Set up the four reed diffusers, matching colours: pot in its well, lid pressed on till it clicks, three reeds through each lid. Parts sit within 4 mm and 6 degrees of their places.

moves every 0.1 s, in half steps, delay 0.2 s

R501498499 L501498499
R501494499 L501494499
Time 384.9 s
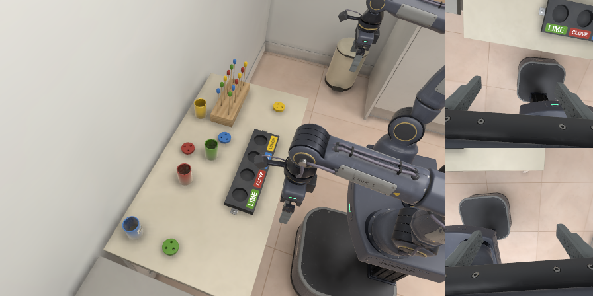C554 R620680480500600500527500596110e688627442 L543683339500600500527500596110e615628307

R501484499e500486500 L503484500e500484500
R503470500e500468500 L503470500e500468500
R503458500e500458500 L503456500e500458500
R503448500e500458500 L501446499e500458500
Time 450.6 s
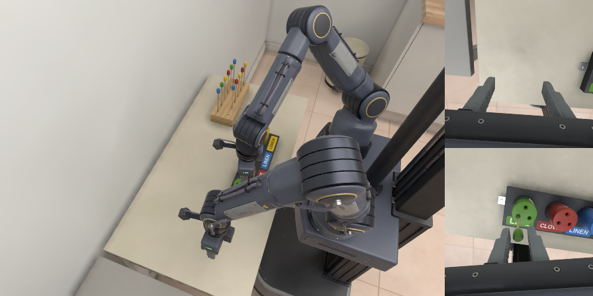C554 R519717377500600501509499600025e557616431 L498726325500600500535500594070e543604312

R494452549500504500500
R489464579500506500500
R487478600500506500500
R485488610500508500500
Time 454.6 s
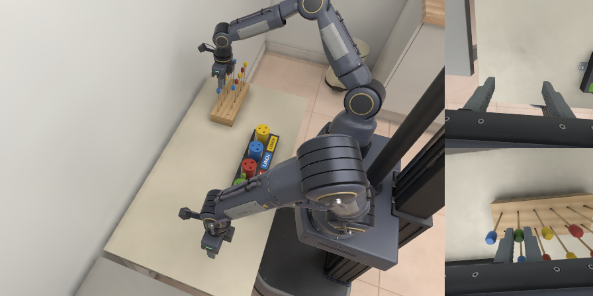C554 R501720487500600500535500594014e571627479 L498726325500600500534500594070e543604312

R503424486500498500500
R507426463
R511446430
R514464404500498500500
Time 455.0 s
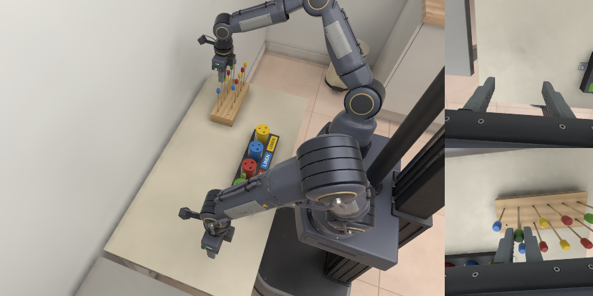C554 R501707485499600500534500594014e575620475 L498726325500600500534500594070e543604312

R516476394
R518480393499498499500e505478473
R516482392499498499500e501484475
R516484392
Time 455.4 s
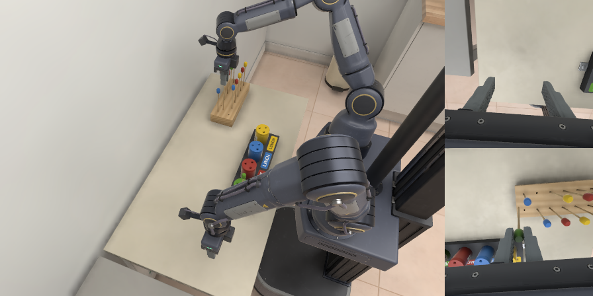C554 R504700465499600500533500594014e578613468 L498726325500600500534500594070e543604312

R516484394500498500500
R516484394
R516484394499498499500
R516482392
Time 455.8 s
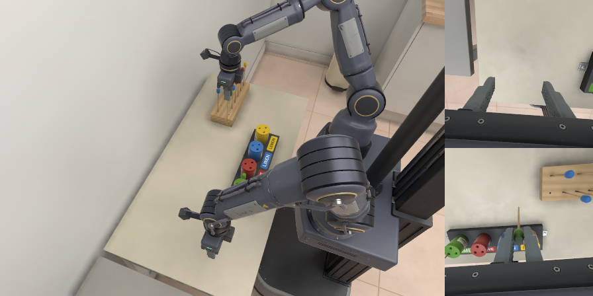C554 R507697441500600501532499595014e577609461 L498726325500600500535500594070e543604312

R518482393499498501500
R518482390
R516484394500498500500
R516484394
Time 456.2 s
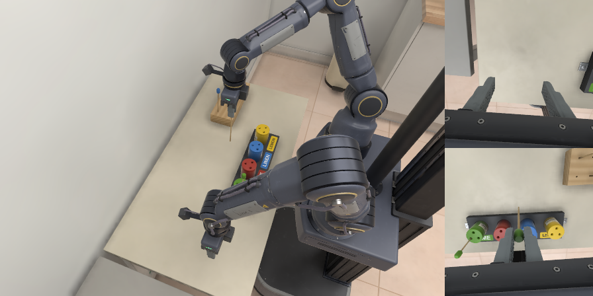C554 R510693418500600500531500595014e575607452 L498726325500600500535500594070e543604312

R518484393499498499500e473504457
R518486396
R514494407499498501500
R512508428
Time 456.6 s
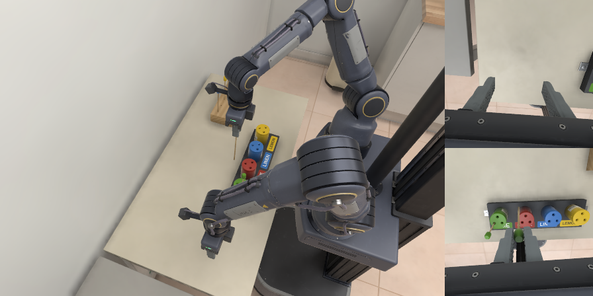C554 R513690395501600500530499596014e569608442 L498726325500600500534500594070e543604312

R507524461500498500500
R503526486
hold
hold
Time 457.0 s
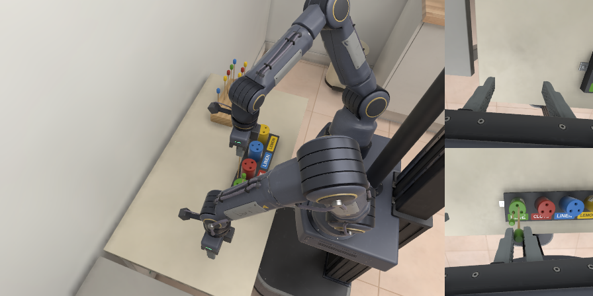C554 R515693381501600500528499596014e565609436 L498726325500600500534500594070e543604312

R504498502
hold
R503504500
R501512499
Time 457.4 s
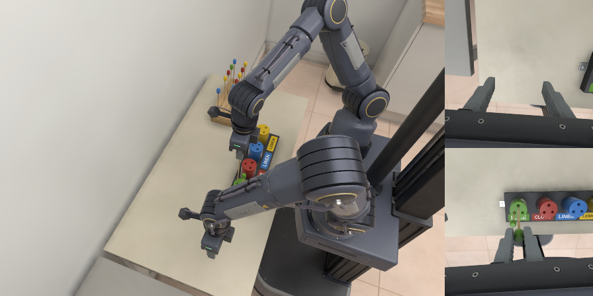C554 R515694381501600500528500596014e565609436 L498726325500600500535500594070e543604312

R501526499
R503540500
R503554503
R503564503
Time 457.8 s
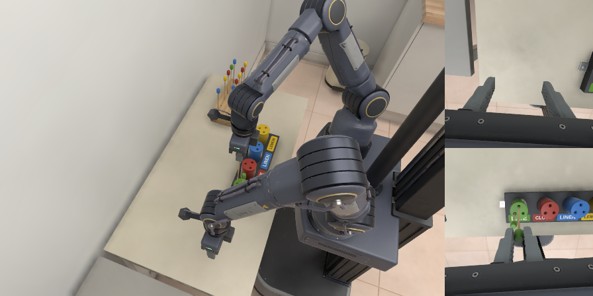C554 R515698381501600500528500596014e563611435 L498726325500600500534500594070e543604312

R501564501
R503558500
R504546502e479520498
R504530502
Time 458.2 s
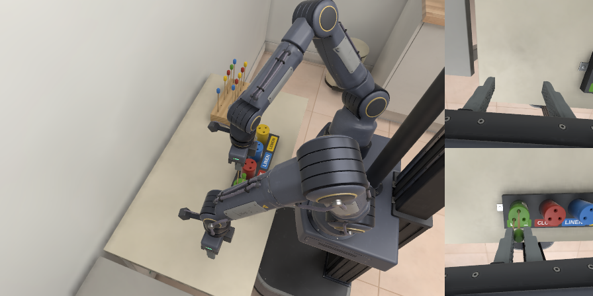C554 R515712381501600500528500596014e558615433 L498726325500600500535500594070e543604312

R501516501
hold
hold
hold
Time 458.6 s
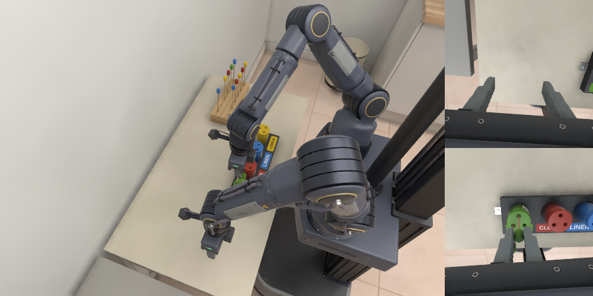C554 R515718381501600500528500596014e556617432 L498726325500600500535500594070e543604312

R504498502
R504498502500500500511
hold
hold
hold
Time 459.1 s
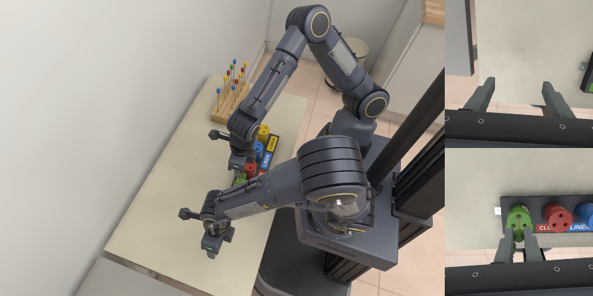C554 R515718381501600500528500596021e556617432 L498726325500600500535500594070e543604312

R501496501
R501476501
R501456504
R502450531500494500500
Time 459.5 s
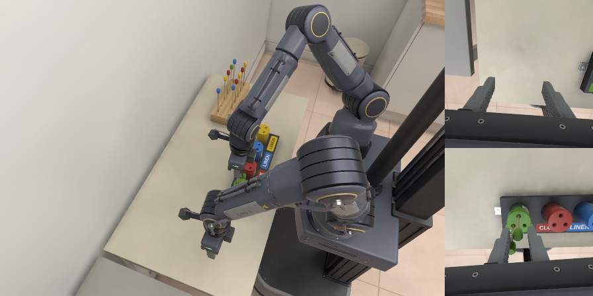C554 R515716381501600500528500596025e557616433 L498726325500600500535500594070e543604312

R501456562500490500500
R500468591500488500500
R499480605500486500500
R501490609500486500500
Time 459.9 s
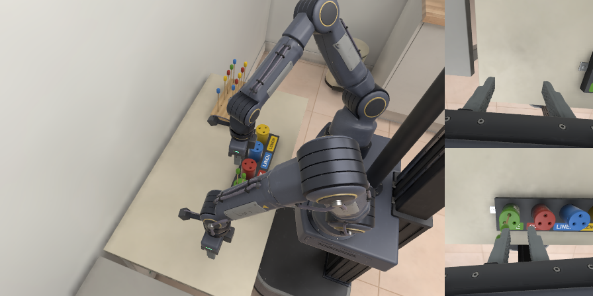C554 R514707393501600500522500597025e564612442 L498726325500600500535500594070e543604312

R499494613500486500500
R499496610500486500500e532500560
R499498610500486500500e532504558
R501498612501486501500e531504551
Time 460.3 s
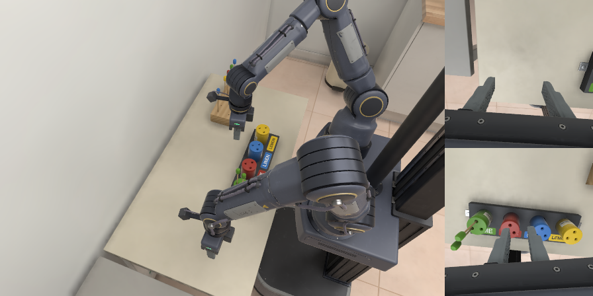C554 R514705416501600500512500599025e572610455 L498726325500600500534500594070e543604312

R501498609501486501500
R499498610500486500500
R498498612500486500500
R499498610500486500500
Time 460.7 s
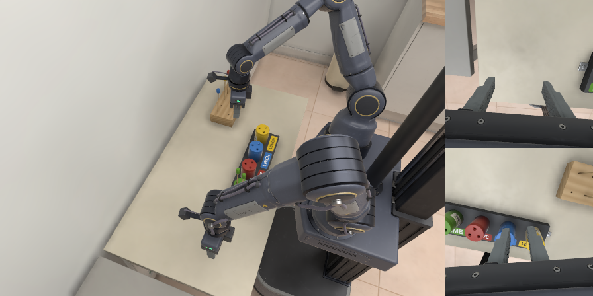C554 R513705440500600500501500600025e579611466 L498726325500600500534500594070e542604312

R499498610501486501500
R499498608503486500500
R499498608501486499500
R499498610500486500500
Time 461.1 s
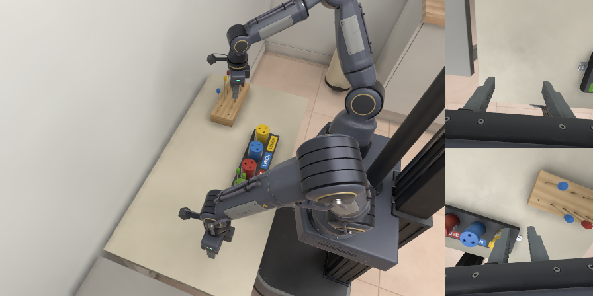C554 R513705464500600500491500600025e583613473 L498726325500600500534500594070e542604312

R499498608501486501500
R498500609501486501500e503532535
R498504609500486500500
R499512610500486500500
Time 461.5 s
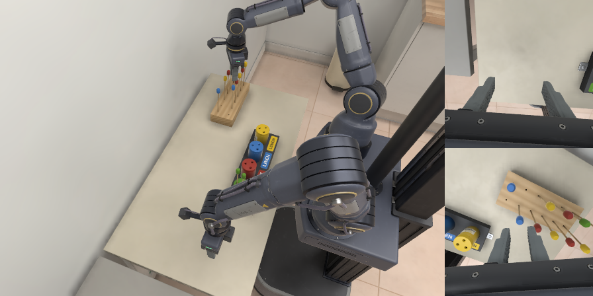C554 R512705488500600500480500598025e585618480 L498726325500600500534500594070e543604312

R498520603501486501500
R500538591501486501500
R501554568501488501500
R500560538501492501500
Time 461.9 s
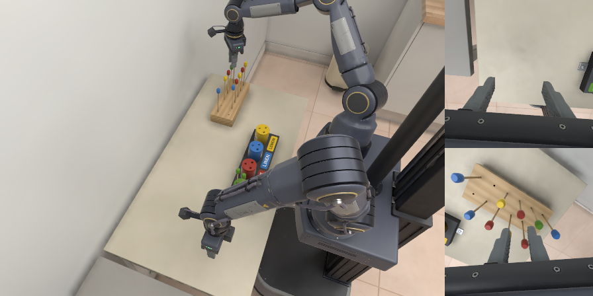C554 R511710510500600499470501595025e583628487 L498726325500600500535500594070e543604312

R501552510
R501532499
hold
hold
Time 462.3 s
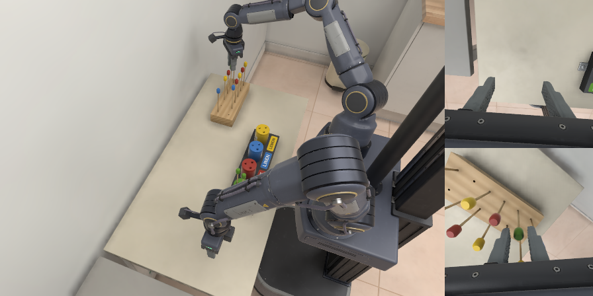C554 R511721515500600500467500594025e580634490 L498726325500600500535500594070e543604312

hold
R501498499500500500485
hold
hold
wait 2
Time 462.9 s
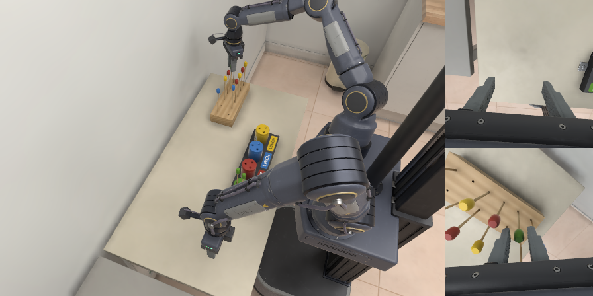C554 R511721515500600500467500594019e580634490 L498726325500600500535500594070e543604312

hold
R503484500
R503460500
R501432499
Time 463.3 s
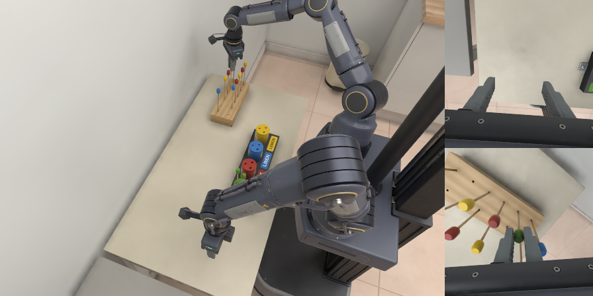C554 R511720515500600500467500594014e581633490 L498726325500600500535500594070e543604312

R502406496500498500500
R502390493500496500500
R503384489500494500500e512470483
R503386480500494500500
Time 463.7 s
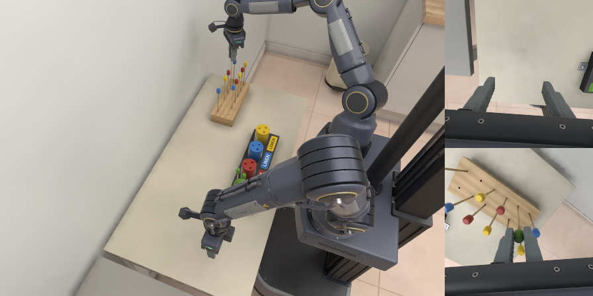C554 R511702515499600500465500594014e583626486 L499726325500600500534500594070e543604312

R504392472500494500500
R504400455500494500500
R506408439500494500500
R510424420500494500500
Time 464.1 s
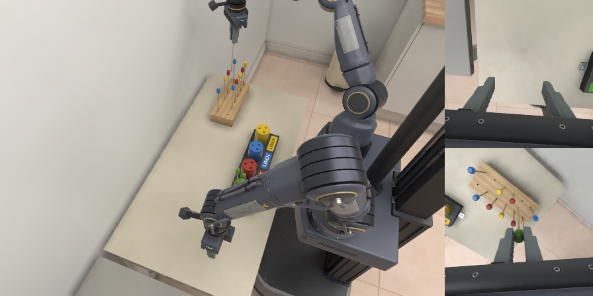C554 R512679509499600500461500592014e586619481 L498726325500600500534500594070e543604312

R512448404499494499500
R511474394499494499500
R508498391500494500500
R509512387500494500500
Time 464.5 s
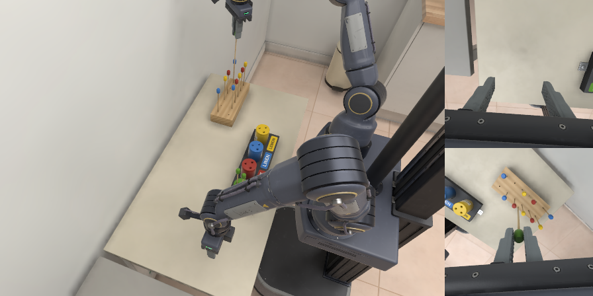C554 R513667490500600500457500590014e591611474 L499726325500600500534500594070e543604312

R512518387499494501500
R511520391499494501500
R511522389499494499500e499494487
R511522391499494499500
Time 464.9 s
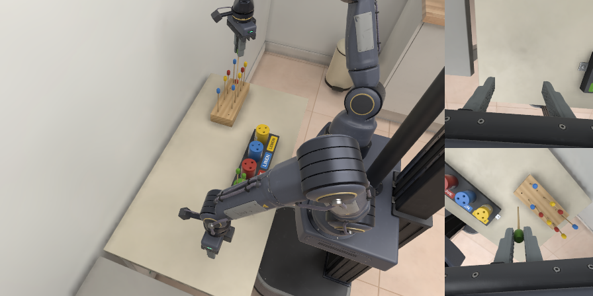C554 R515670465499600500453499588014e594606469 L498726325500600500535500594070e543604312

R511522389499492501500
R511522389499492501500
R511522389500494500500
R511522391500494500500
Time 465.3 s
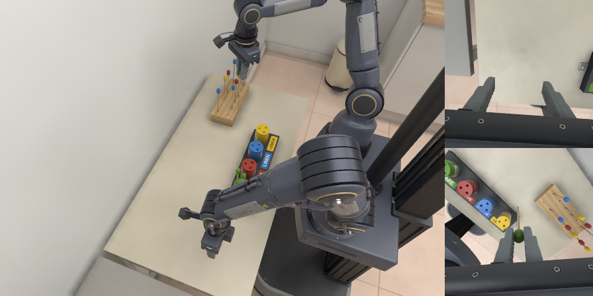C554 R517675442499600500448500586014e592605465 L498726325500600500535500594070e543604312

R511522391499494501500
R511522391499494501500
R511522391499494499500
R511522391499494499500
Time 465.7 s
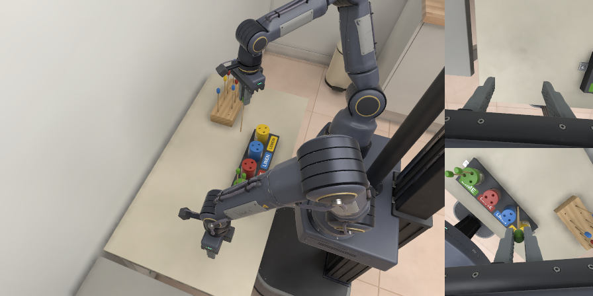C554 R519681418499600500445499583014e584605459 L498726325500600500535500594070e543604312

R512524390499494501500e446512460
R512526393499494501500
R510530397499494501500
R508534418499494501500
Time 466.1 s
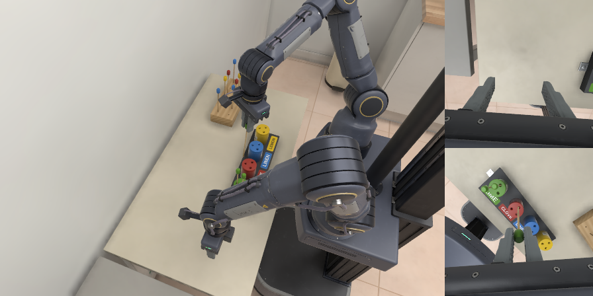C554 R521686395499600500441500581014e573607450 L498726325500600500534500594070e543604312

R506538453
R505530482
R503514497
hold
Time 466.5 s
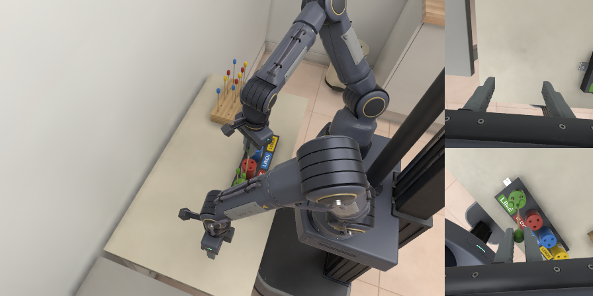C554 R522694382499600499439500579014e566610443 L498726325500600500535500594070e543604312

hold
R503498500
hold
hold
R503498503
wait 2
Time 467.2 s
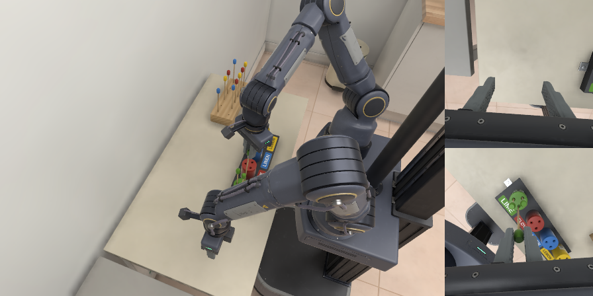C554 R522694382499600499439500579014e566610443 L498726325500600500534500594070e543604312

hold
R504508502503500500500
R504520502
R503534500503500500500
R503546500
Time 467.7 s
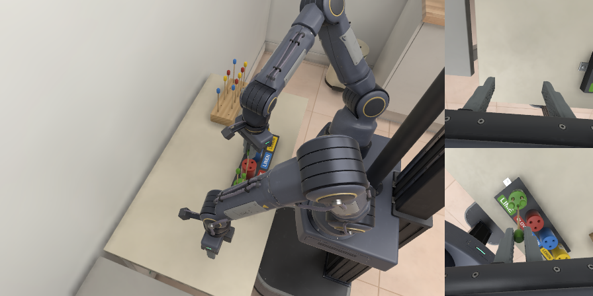C554 R522696383499600500439499579014e565610443 L498726325500600500535500594070e543604312

R503560500
R501568501
R501564501e469526496
R503552500
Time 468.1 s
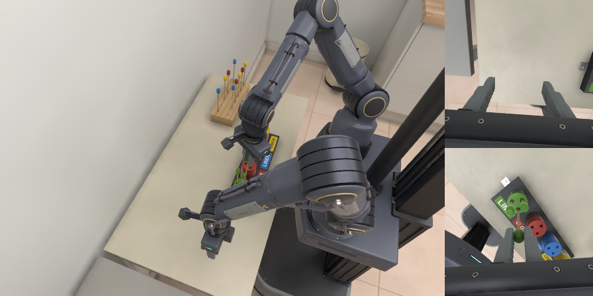C554 R522708382499600501439498579014e560614440 L498726325500600500535500594070e543604312

R503538500
R504522502
R503510503
R501502501
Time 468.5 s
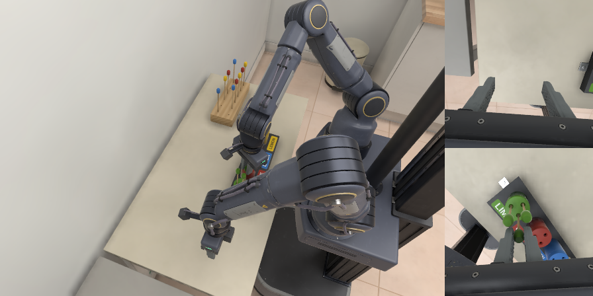C554 R522717382499600501439498579014e556618439 L498726325500600500534500594070e542604312

hold
hold
R503498500500500500511
hold
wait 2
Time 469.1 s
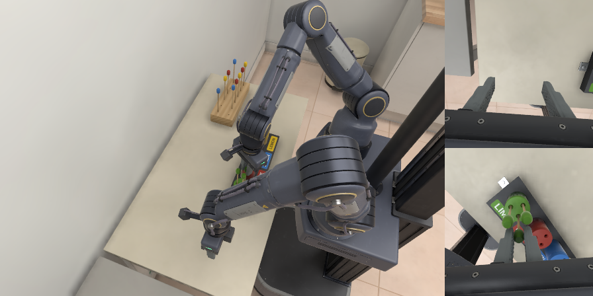C554 R522718382499600501439498579014e556618439 L498726325500600500535500594070e542604312

R503494503
R503476503
R503456506
R500448530500504500500
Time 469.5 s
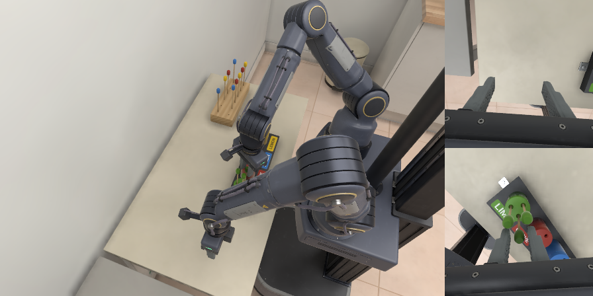C554 R522717382499600501439499579025e557617440 L498726325500600500535500594070e542604312

R501452559500506500500
R500468588500508500500
R497486605500508500500
R495498612500508500500
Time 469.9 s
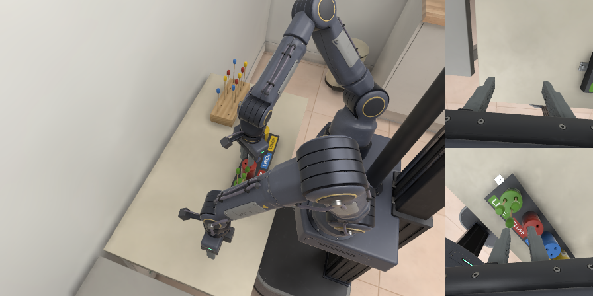C554 R521707391499600501441498581025e565612448 L498726325500600500535500594070e542604312

R496502610500508500500
R498502612500508500500e539502556
R496502613500510500500
R496502610500510500500
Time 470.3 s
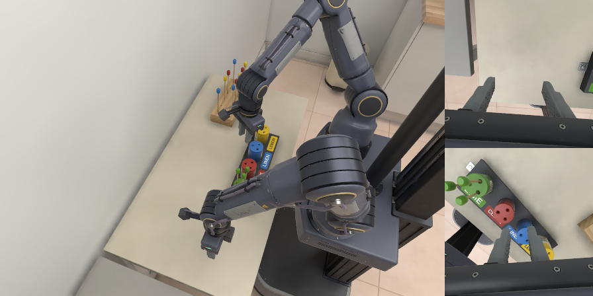C554 R520707414499600501447499585025e574611461 L498726325500600500535500594070e542604312

R496502610500508500500
R498502609500508500500
R496500610500508500500
R495502609500508500500
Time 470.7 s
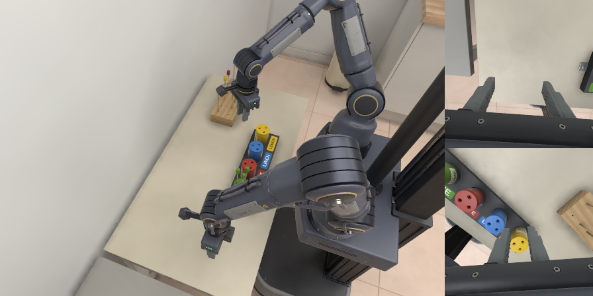C554 R519707438499600500452499588025e582611469 L498726325500600500535500594070e543604312

R495502612501510499500
R495500609501510499500
R496502610500508500500
R498504609500508500500
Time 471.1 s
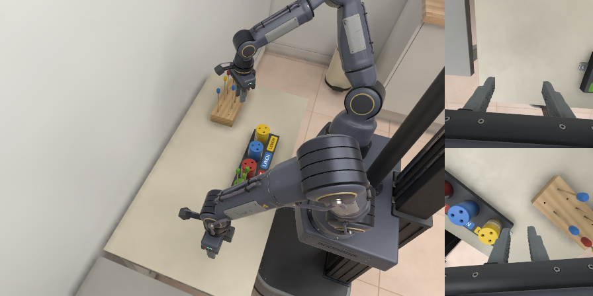C554 R517708462500600500458500591025e586613475 L498726325500600500534500594070e543604312

R496510607501508501500e502528534
R497526588501508501500
R499544569500508500500
R500552538
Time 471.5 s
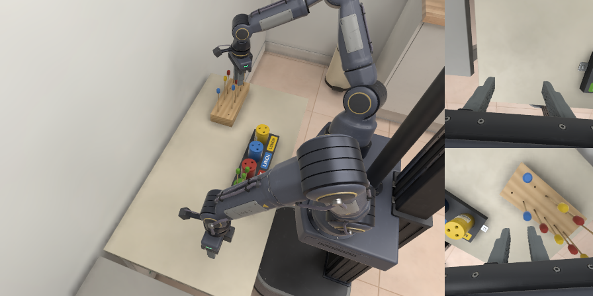C554 R516710485500600500464500593025e587619482 L498726325500600500535500594070e543604312

R500550511
R501530499
hold
hold
